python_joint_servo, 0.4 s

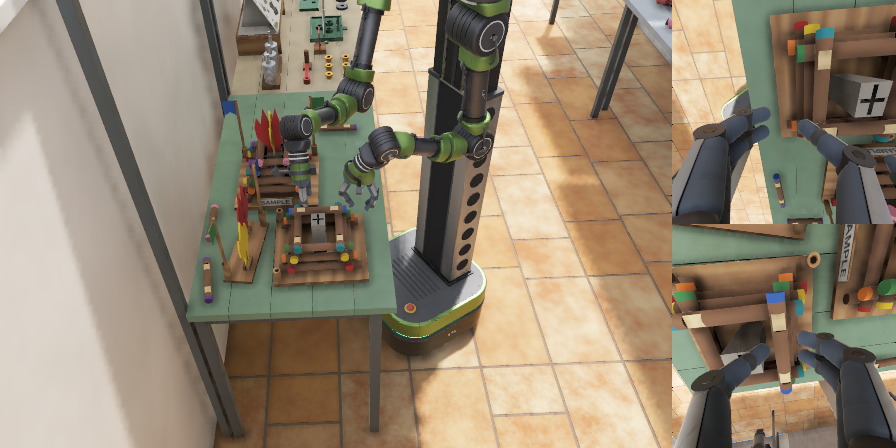R joints -27 18 92 20 -82 149, 531 45 997, -9 -7 -99, -49 -87 10, 30, tips 0 -24 145, 12 23 146, -12 23 147. L joints -1 -12 129 24 -84 146, 416 173 1013, 0 0 -100, 78 -63 0, 30, tips 0 24 145, 12 -23 147, -12 -23 147. Torso joints 748. Base. Camera 1107 1252 2203, -35 -62 -71, -85 52 -4
right.servo_j([-0.470, 0.314, 1.609, 0.344, -1.433, 2.609])
right.gripper.move(0.030)
right.move_thumb(0.000, -0.024, 0.145)
right.move_index(0.012, 0.023, 0.146)
right.move_middle(-0.012, 0.023, 0.147)
left.servo_j([-0.013, -0.217, 2.258, 0.410, -1.464, 2.555])
left.gripper.move(0.030)
left.move_thumb(0.000, 0.024, 0.145)
left.move_index(0.012, -0.023, 0.147)
left.move_middle(-0.012, -0.023, 0.147)
torso.move(0.748)
base.move(0.000, 0.000, 0.000)

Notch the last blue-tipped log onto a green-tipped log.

right.servo_j([-0.479, 0.315, 1.611, 0.336, -1.432, 2.617])
right.move_index(0.012, 0.022, 0.146)
left.servo_j([0.002, -0.223, 2.263, 0.421, -1.466, 2.543])
left.move_index(0.012, -0.022, 0.146)
base.move(-0.018, 0.053, -0.095)
